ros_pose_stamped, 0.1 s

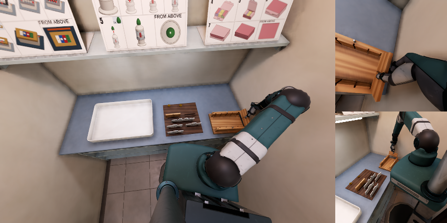R 517 -378 138, -49 4 -87, 85 -21 -49, 0, tips 42 34 124, 22 45 118, 5 36 71. Base. Camera 4 185 964, 47 9 -88, 18 -98 0
pose: {position: {x: 0.5175, y: -0.3780, z: 0.1383}, orientation: {x: -0.754, y: -0.605, z: 0.187, w: 0.176}}
gripper: {position: 0.0000}
thumb: {thumb_x: 0.0417, thumb_y: 0.0336, thumb_z: 0.1235}
index: {index_x: 0.0217, index_y: 0.0446, index_z: 0.1177}
middle: {middle_x: 0.0052, middle_y: 0.0363, middle_z: 0.0708}
base: {forward: 0.0000, left: 0.0000, turn_left: 0.000}

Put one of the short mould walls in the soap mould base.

pose: {position: {x: 0.5205, y: -0.3775, z: 0.1361}, orientation: {x: -0.754, y: -0.605, z: 0.187, w: 0.176}}
thumb: {thumb_x: 0.0360, thumb_y: 0.0389, thumb_z: 0.1234}
index: {index_x: 0.0209, index_y: 0.0416, index_z: 0.1160}
middle: {middle_x: 0.0052, middle_y: 0.0362, middle_z: 0.0708}
